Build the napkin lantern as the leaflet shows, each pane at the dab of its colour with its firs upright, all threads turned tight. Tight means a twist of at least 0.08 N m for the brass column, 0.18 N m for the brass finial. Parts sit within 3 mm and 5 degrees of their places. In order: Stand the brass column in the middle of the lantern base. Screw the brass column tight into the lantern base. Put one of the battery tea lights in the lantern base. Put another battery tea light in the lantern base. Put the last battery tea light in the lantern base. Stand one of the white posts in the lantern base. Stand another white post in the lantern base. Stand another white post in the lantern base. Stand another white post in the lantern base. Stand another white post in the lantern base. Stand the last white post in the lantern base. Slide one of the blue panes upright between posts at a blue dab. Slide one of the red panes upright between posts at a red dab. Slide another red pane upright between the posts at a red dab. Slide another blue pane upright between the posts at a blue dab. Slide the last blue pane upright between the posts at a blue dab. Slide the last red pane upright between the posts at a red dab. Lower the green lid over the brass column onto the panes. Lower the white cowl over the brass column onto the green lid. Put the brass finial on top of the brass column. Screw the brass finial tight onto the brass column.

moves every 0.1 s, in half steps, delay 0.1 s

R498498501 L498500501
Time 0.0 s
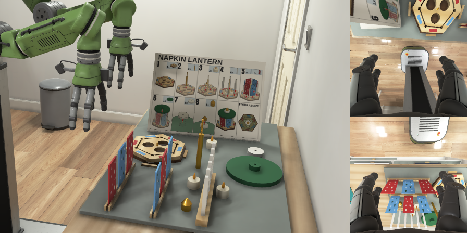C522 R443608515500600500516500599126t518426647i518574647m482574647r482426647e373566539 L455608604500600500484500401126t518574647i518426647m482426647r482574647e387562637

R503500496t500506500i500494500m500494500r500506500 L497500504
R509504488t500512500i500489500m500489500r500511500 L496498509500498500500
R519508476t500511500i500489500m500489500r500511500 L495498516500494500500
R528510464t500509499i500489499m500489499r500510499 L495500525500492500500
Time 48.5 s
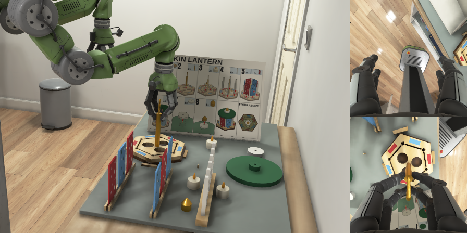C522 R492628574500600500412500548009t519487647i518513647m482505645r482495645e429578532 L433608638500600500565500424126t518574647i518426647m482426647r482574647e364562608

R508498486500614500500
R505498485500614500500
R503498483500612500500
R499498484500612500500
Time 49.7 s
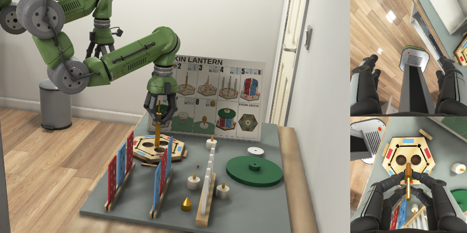C522 R491628566500600500595500532009t518487647i518513647m482505645r482495645e427583529 L433608638500600500565500424126t518574647i518426647m482426647r482574647e364562608

R494498499500540500500
R494498499500540500500
R492498499500540500500
R492498499500540500500
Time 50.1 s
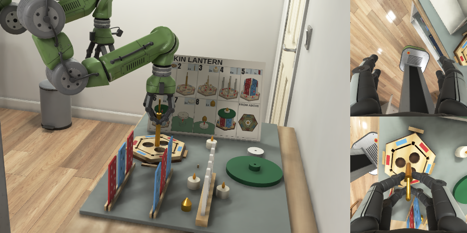C522 R490628566500600500600500499010t518487647i518513647m482505645r482495645e425584529 L433608638500600500565500424126t518574647i518426647m482426647r482574647e364562608

R492498499500540498500
R494498499500530498500
R496498499502514500500
hold
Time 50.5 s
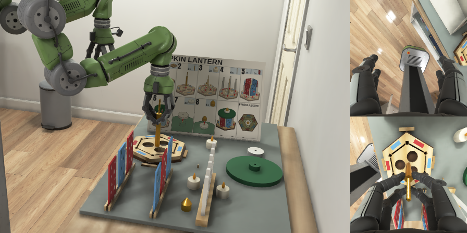C522 R489628566500600500598500478009t517487647i518513647m482505645r482495645e425585528 L433608638500600500565500424126t518574647i518426647m482426647r482574647e364562608

R498498498500502500500
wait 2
Rt501510496i499485494m500489494r500512494
Rt500499500i500499500m500499500r500501500
Ri500501500m500501500r500499500
Rt500499500i500501500m500501500r500498500
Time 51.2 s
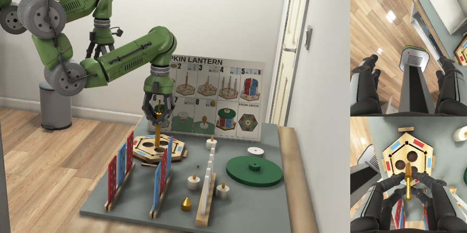C522 R489628566500600500597500477012t517486647i518514647m482507646r482494646e425585528 L433608638500600500565500424126t518574647i518426647m482426647r482574647e364562608

R498500498t500499499i500502499m500501499r500498499
Rt500498500i500502500m500502500r500498500
Rt501492499i500508499m500512500r500489500
Rt501490500i500509500m500515501r500485501
Rt501493500i500506500m500513501
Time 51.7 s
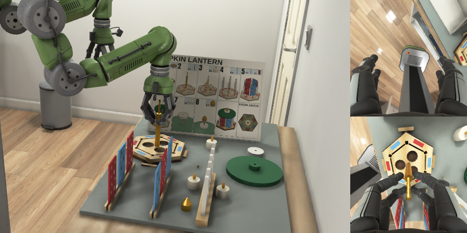C522 R489628566500600500597500477027t518478646i518521647m482516646r482484646e425585528 L433608638500600500565500424126t518574647i518426647m482426647r482574647e364562608

Rt500498500r500492501
hold
Rm500502500
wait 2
R498486498t500495500i500506500m500506500r500494500
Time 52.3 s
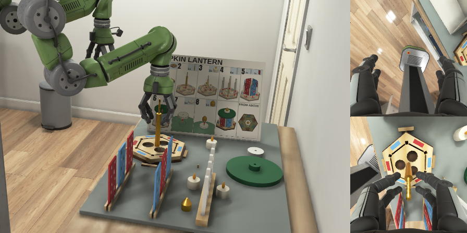C522 R489628566500600500597500477031t518476647i518524647m482524646r482477647e425585528 L433608638500600500565500424126t518574647i518426647m482426647r482574647e364562608

R498472498t500489500i500511500m500511500r500488500
R501462504500502500500t500488500i500512500m500512500r500487500
R500460512500504500500
R505468528500506500500r500496500
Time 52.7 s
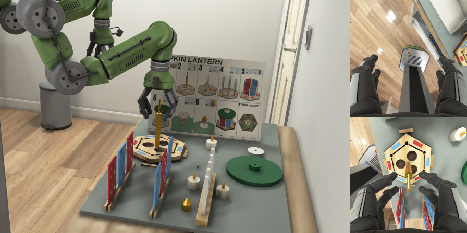C522 R489622566500600500597500476052t518465647i518534647m482534646r482466647e426583529 L433608638500600500565500424126t518574647i518426647m482426647r482574647e364562608

R510480543500506500500
R518492556
R527502560500498500500
R542510555500490500500
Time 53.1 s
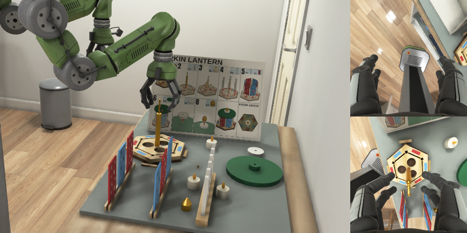C522 R492619576500600500596500473057t518463646i518536647m482536646r482463647e434582536 L433608638500600500565500424126t518574647i518426647m482426647r482574647e364562608

R559516548502484500500
R574522538502476500500
R582526528502470500500
R587530521502468500500
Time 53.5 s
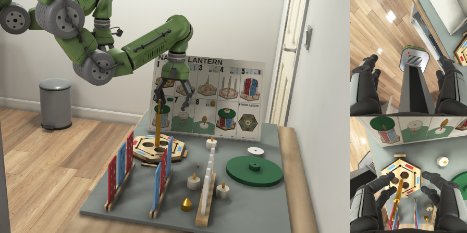C522 R506623586499600499599501487057t518463646i518536647m482536646r482463647e447579545 L433608638500600500565500424126t518574647i518426647m482426647r482574647e364562608

R590536514502466498500
R587540507502464498500
R580542502502466498500
R566544496504470497500
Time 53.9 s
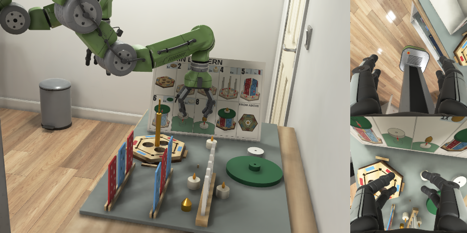C522 R525631589499600499599502512057t518463646i518536647m482537646r482463647e462571550 L433608638500600500565500424126t518574647i518426647m482426647r482574647e364562608

R553546492504474497500
R536546487502478498500
R522542486502482498500
R508532488
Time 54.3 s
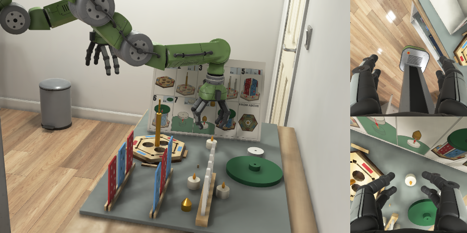C522 R536641588499600500595501530057t518463646i518536647m482537646r482463647e469566552 L433608638500600500565500424126t518574647i518426647m482426647r482574647e364562608

R501520492502496498500
R497510494
R497504496500500498500
hold
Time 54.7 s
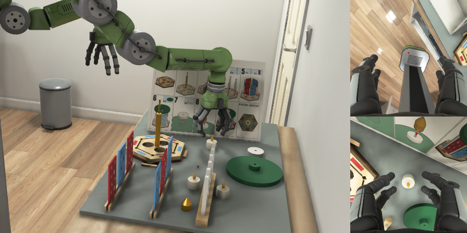C522 R536645587500600500594500533057t518463646i518536647m482537646r482463647e470566552 L433608638500600500565500424126t518574647i518426647m482426647r482574647e364562608

hold
R496512499t500503500i500497500m500497500r500503500
R496526499t500508500i500491500m500492500r500508500
R496532499t500512500i500488500m500488500r500512500
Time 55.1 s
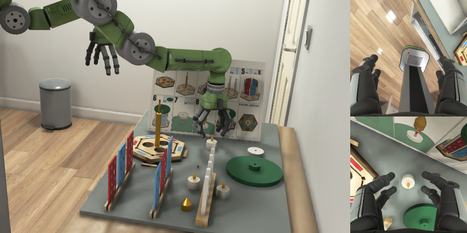C522 R536648587500600500594500533054t518465647i518535647m482535646r482465647e470566552 L433608638500600500565500424126t518574647i518426647m482426647r482574647e364562608

R498528500t500512500i500488500m500488500r500512500
R498518500t500512500i500487500m500488500r500512500
Rt500512500i500487500m500488500r500512500
Rt500500499i500498499m500498499r500504499
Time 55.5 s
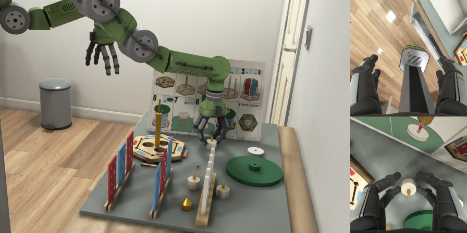C522 R536653587500600500594500533024t518480647i518520647m482523647r482475647e471564553 L433608638500600500565500424126t518574647i518426647m482426647r482574647e364562608

Rt500500498i500497497m500494497r500509496
Rt500502497i500494496m500488495r500514494
R498498498t500505498i500492497m500487496r500514495
R498488498m500487496
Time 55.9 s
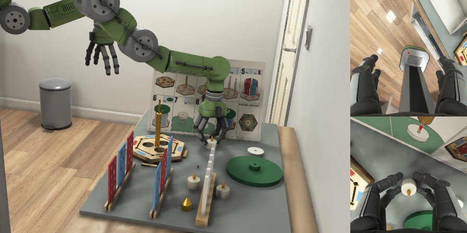C522 R536653587500600500594500533014t518484644i518514644m482524646r482477646e471565553 L433608638500600500565500424126t518574647i518426647m482426647r482574647e364562608

R490478500500498500500
R464470502500496500500i500499499
R430468505500494500500
R399470506500490500500
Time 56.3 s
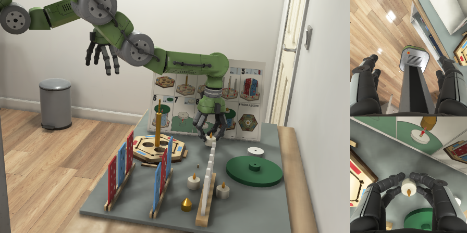C522 R531648587500600500594500535007t518486644i518509643m482524646r482477646e462572550 L433608638500600500565500424126t518574647i518426647m482426647r482574647e364562608

R383474507500486500500i500501500
R373480507500484500500
R369484503498484502500
R371492497498482502500
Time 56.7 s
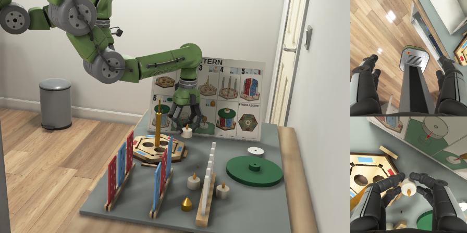C522 R510643588501600500590499543008t518486644i518510642m482524646r482477646e446581544 L433608638500600500565500424126t518574647i518426647m482426647r482574647e364562608

R381498491500480502500
R395504480500478502500
R414506473498478502500
R437508465498476502500
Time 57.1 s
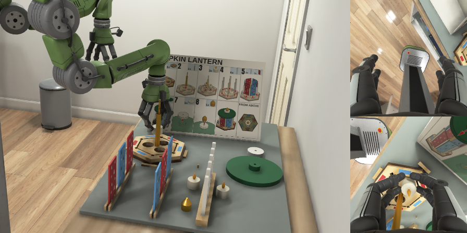C522 R482643586501600500582499557008t518486644i518510642m482524646r482477646e425586531 L433608638500600500565500424126t518574647i518426647m482426647r482574647e364562608

R462506458500474502500
R490508455500476502500
R511508457500478500500
R517504472500482500500
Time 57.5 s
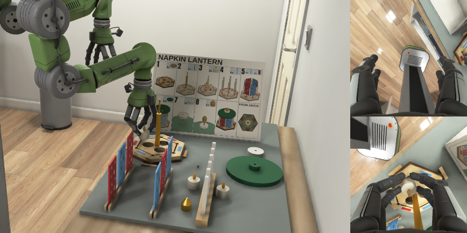C522 R476644577500600500570500571008t518486644i518510642m482524646r482477646e419586525 L433608638500600500565500424126t518574647i518426647m482426647r482574647e364562608

R516502487500488500500
R509504496
R502506500
R500504500
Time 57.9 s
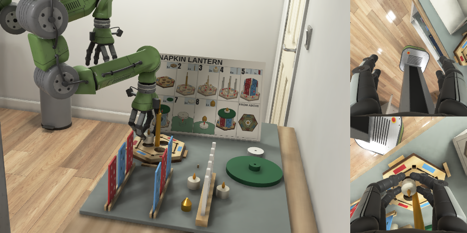C522 R479645574500600500565500576008t518486644i518510642m482524646r482477646e420586525 L433608638500600500565500424126t518574647i518426647m482426647r482574647e364562608

hold
R498500498
hold
hold
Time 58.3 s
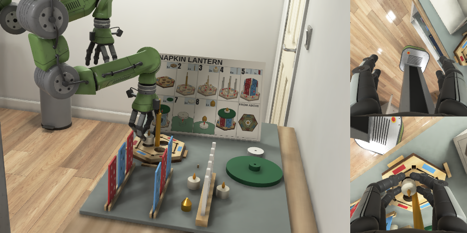C522 R479646574500600500565500576008t518486644i518510642m482524646r482477646e420586525 L433608638500600500565500424126t518574647i518426647m482426647r482574647e364562608

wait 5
R500502498
R498506498
R498508498
R498510498
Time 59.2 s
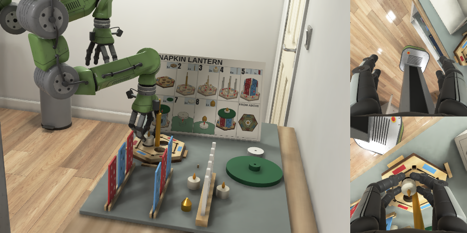C522 R479647574500600500565500576008t518486644i518510642m482524646r482477646e420586525 L433608638500600500565500424126t518574647i518426647m482426647r482574647e364562608

R498510498
R498510498
R498510498
R500512498
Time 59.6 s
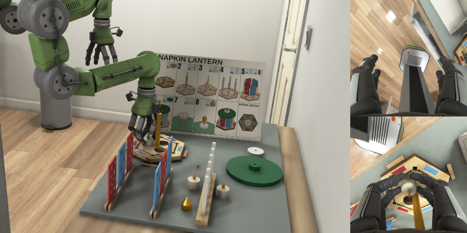C522 R479649574500600500565500576008t518486644i518510642m482524646r482477646e419586525 L433608638500600500565500424126t518574647i518426647m482426647r482574647e364562608

R500508500
hold
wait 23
Rt500497501i500503501m500490497r500510497
Rt500489502i500513503m500500499r500500499
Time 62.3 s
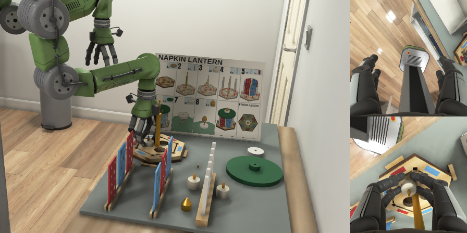C522 R479651574500600500565500576008t518486644i518510642m482524646r482477646e419587525 L433608638500600500565500424126t518574647i518426647m482426647r482574647e364562608

Rt500480503i500523504m500510500r500490500
Rt500481502i500523503m500513500r500487500
Rm500512501r500487501
Rm500507500r500493500
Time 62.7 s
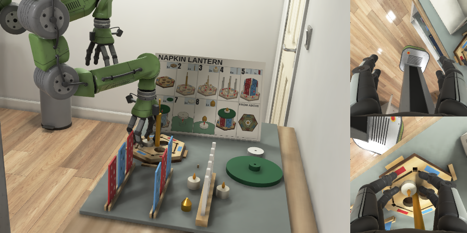C522 R479651574500600500565500576053t518465647i518534646m482535646r482465646e419587525 L433608638500600500565500424126t518574647i518426647m482426647r482574647e364562608

Rm500502500
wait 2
R500494500
R498484500
R498474500
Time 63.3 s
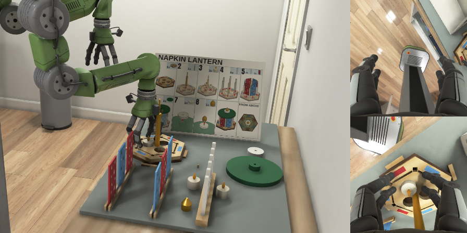C522 R479650574500600500565500576057t518463647i518536646m482537646r482463646e419587525 L433608638500600500565500424126t518574647i518426647m482426647r482574647e364562608

R494456501500498500500
R490436502498494500500
R502426500498488500500
R521426494500482500500
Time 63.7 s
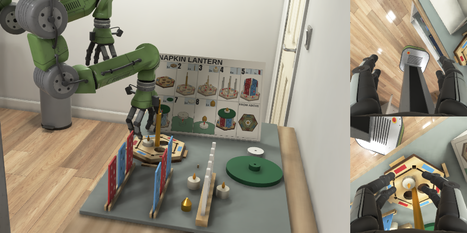C522 R478639575500600500562500578057t518463647i518536646m482537646r482463646e420586526 L433608638500600500565500424126t518574647i518426647m482426647r482574647e364562608

R548436483500476500500
R570448473500470500500
R586462460498466500500
R594474445498464500500
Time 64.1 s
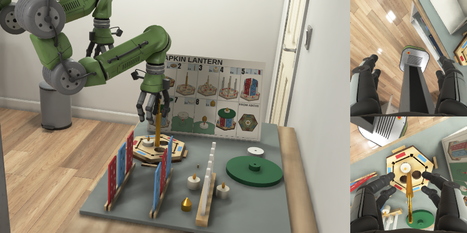C522 R488627572501600501549499587057t518463647i518536646m482537646r482463646e426584529 L433608638500600500565500424126t518574647i518426647m482426647r482574647e364562608

R591486431498462500500
R583496418500460500500
R568508406500462498500
R557520398500466498500
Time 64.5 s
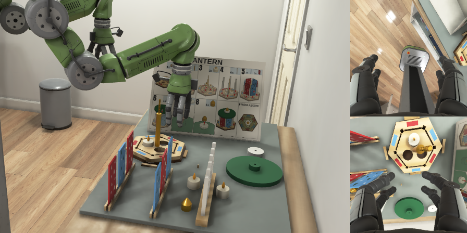C522 R509624555499600501519499598057t518463647i518536646m482537646r482463646e439580531 L433608638500600500565500424126t518574647i518426647m482426647r482574647e364562608

R538532394498470498500
R521542391498476498500
R503552394498482498500
R492554402498486498500
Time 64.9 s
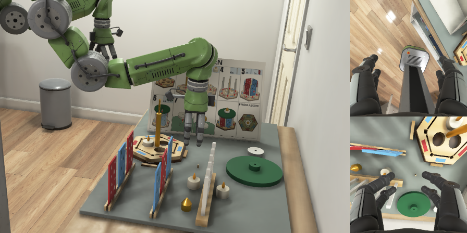C522 R517632532499600501499499600057t518463647i518536646m482537646r482463646e441581526 L433608638500600500565500424126t518574647i518426647m482426647r482574647e364562608

R485554419498490498500
R485552438500494498500
R487540462500496498500
R494524487
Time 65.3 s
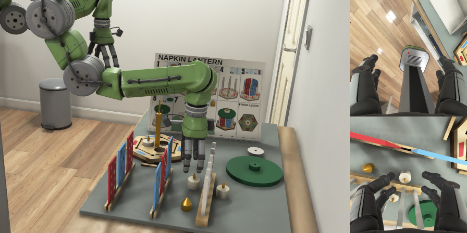C522 R515643516499600501493499600057t518463647i518536646m482537646r482463646e438583523 L433608638500600500565500424126t518574647i518426647m482426647r482574647e364562608

R498510502
R499502504
hold
hold
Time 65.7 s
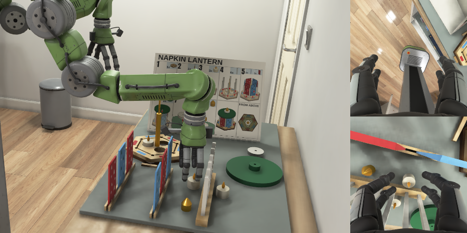C522 R515645515500600500492500600057t518463647i518536646m482537646r482463646e438583523 L433608638500600500565500424126t518574647i518426647m482426647r482574647e364562608

R498500498t500501500i500499500
R496512499t500506500i500494500m500494500r500506500
R494526501t500512500i500488500m500488500r500511500
R494532501t500512500i500488500m500488500r500512500
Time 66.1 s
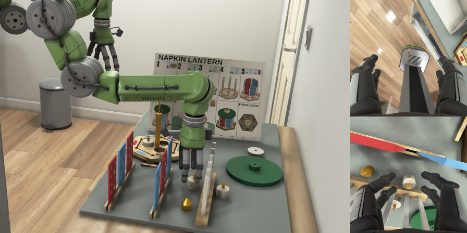C522 R514648515500600500492500600046t518469647i518532647m482532647r482467646e438583523 L433608638500600500565500424126t518574647i518426647m482426647r482574647e364562608

R496530501t500512500i500488500m500488500r500512500
R496518501t500512500i500488500m500488500r500512500
Rt500508500i500489500m500492500r500508500
Rt500500499i500498499m500496499r500504499
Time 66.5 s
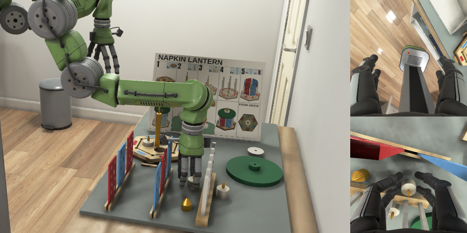C522 R514652515500600500492500600017t518484647i518517647m482523648r482475647e437584523 L433608638500600500565500424126t518574647i518426647m482426647r482574647e364562608

Rt500501498i500496497m500491496r500509497
Rt500504497i500494496m500487495r500513495
R498498500
R498486500
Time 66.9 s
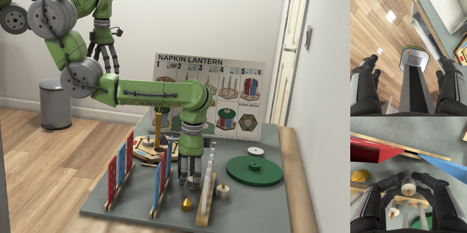C522 R514653515500600500492500600010t518486644i518512644m482523646r482476646e437584524 L433608638500600500565500424126t518574647i518426647m482426647r482574647e364562608

R499474506500496500500
R503472528500486500500t500499500
R503476552500476500500
R500480569500466500500
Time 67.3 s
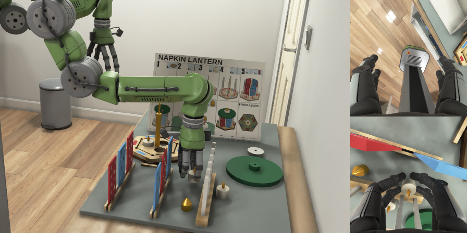C522 R514648519500600500485500599007t518487644i518510643m482523647r482476646e437583524 L433608638500600500565500424126t518574647i518426647m482426647r482574647e364562608

R494484580500456500500
R480486583500444500500t500501500
R466488579500436500500
R452492574502430500500
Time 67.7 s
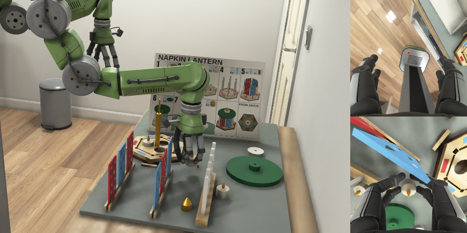C522 R511645539500600499445501584006t518487644i518510643m482523647r482476646e435583528 L433608638500600500565500424126t518574647i518426647m482426647r482574647e364562608

R443494569502428500500
R440498562500428500500
R441498553500432502500
R445502544502440502500
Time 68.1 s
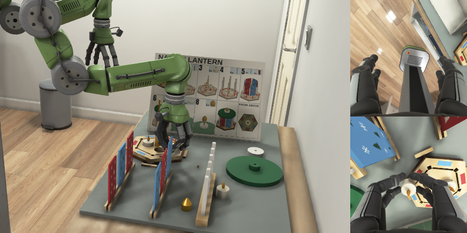C522 R499644552500600499410501544006t518488644i518510643m482523647r482476646e426583528 L433608638500600500565500424126t518574647i518426647m482426647r482574647e364562608

R454504537502450502500
R468502524502466500500
R484502511500484500500
R492504503500494500500
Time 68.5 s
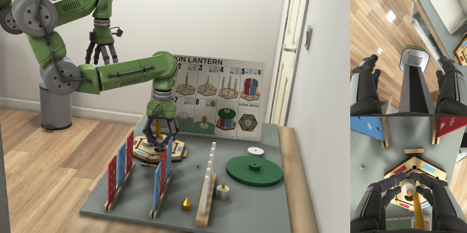C522 R492645558500600499402501519006t518488644i518510643m482523647r482476646e421583526 L433608638500600500565500424126t518574647i518426647m482426647r482574647e364562608

R498506500
hold
R500502498
hold
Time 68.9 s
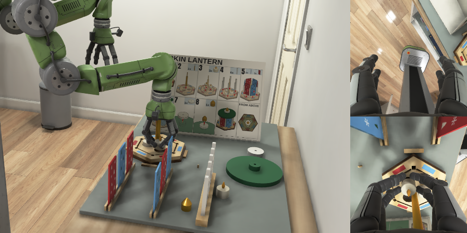C522 R492646558500600500402500518006t518488644i518510643m482523647r482476646e421584526 L433608638500600500565500424126t518574647i518426647m482426647r482574647e364562608

R498500500
hold
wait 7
R500502500
R500506500
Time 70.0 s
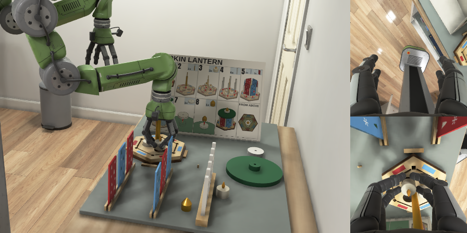C522 R492646558500600500402500518006t518488644i518510643m482523647r482476646e421584526 L433608638500600500565500424126t518574647i518426647m482426647r482574647e364562608

R500510500
R498512500
R498512500
R498510498
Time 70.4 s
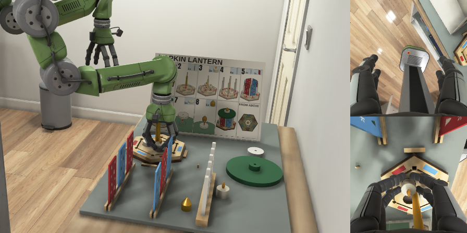C522 R492649558500600499402500518006t518488644i518510643m482523647r482476646e422584526 L433608638500600500565500424126t518574647i518426647m482426647r482574647e364562608

R498510498
R498508500
hold
hold
